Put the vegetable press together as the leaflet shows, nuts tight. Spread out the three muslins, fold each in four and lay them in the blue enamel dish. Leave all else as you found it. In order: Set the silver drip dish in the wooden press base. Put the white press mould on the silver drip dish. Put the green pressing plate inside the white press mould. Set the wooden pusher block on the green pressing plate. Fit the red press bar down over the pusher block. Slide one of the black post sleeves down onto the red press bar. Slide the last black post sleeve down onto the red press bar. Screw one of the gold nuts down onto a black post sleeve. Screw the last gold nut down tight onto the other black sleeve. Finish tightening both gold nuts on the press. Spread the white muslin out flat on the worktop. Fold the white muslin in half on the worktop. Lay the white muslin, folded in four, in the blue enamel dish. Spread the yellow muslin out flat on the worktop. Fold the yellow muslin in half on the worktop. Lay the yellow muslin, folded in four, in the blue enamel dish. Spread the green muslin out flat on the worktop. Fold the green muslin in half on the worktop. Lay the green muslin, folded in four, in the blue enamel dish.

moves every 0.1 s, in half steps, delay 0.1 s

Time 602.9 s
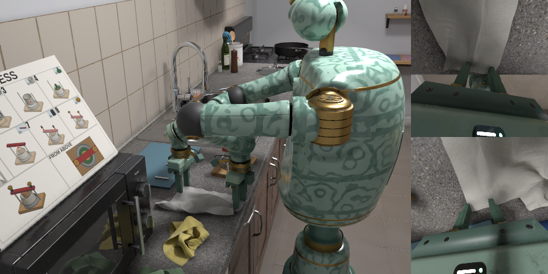C523 R474679556500600499456500410041e525612607 L522680530500600500551500586040e491585479

R500506500 L500506500
R500506500 L500506500
R502508499 L502504499
R502508499 L502506499
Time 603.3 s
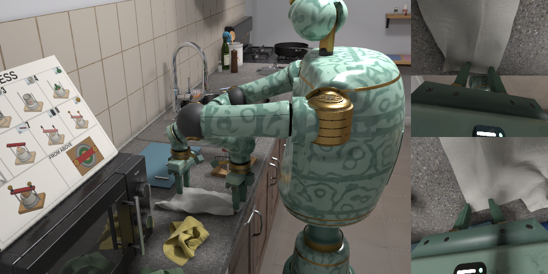C523 R474680556500600499456499410041e525613607 L522681530500600500551500586040e491586479

R502510499
R502508499
hold
hold
L500504500
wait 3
R502506499 L500506500502500499500
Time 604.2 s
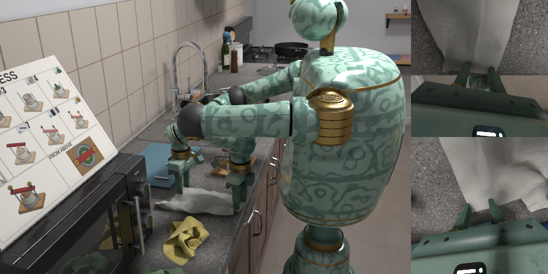C523 R474680556500600500456500410041e525613607 L522681530500600500551500586040e491586479

hold
L499504498
hold
hold
hold
R502508499 L500506500
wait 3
